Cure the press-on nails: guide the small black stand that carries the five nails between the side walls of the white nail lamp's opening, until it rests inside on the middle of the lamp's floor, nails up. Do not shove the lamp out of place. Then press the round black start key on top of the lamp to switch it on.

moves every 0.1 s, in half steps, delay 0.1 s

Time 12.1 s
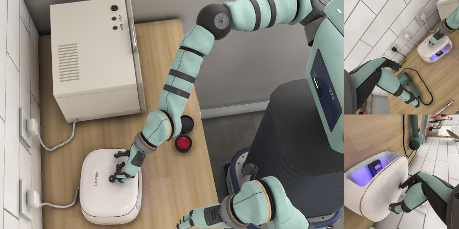C563 R460780350426566517487512402033t513508604i511570605m505536562e526717425 L515735302500600500599500515080t513510603i518411604m503410605e592718262

R515444503t500493500i502509500
R531424504t500488500i500512500
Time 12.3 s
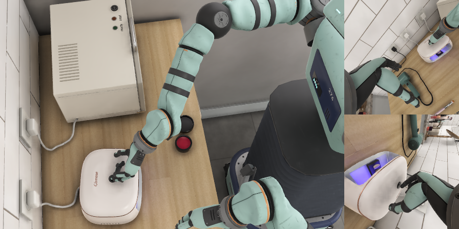C563 R460777350427566517487512402034t513508604i513571606m505536562e526715425 L515735302500600500599500515080t513510603i518411604m503410605e592718262

R549412505
R559412505e521426514
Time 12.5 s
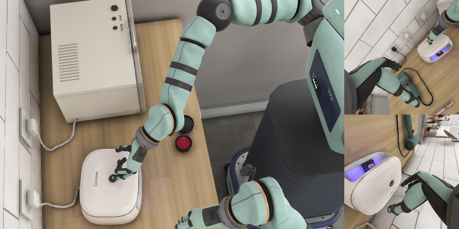C563 R463769350427566517488512402043t512502605i513579606m505536562e527709427 L515735302500600500599500515080t513510603i518411604m503410605e592718262

R558426503
R551442504
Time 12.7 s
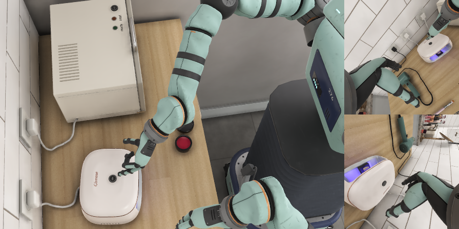C563 R469760351426566517488512401051t512496604i513583606m505536562e529700430 L515735302500600500599500515080t513510603i518411604m503410605e592718262

R531468504
R510488503
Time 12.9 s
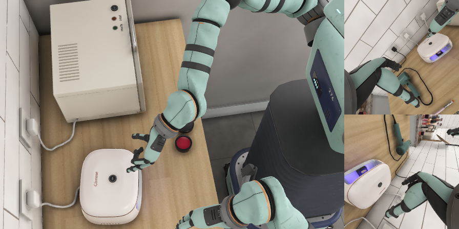C563 R475753351426565517488512402052t513496604i513583606m505536562e531694431 L515735302500600500599500515080t513510603i518411604m503410605e592718262

hold
hold
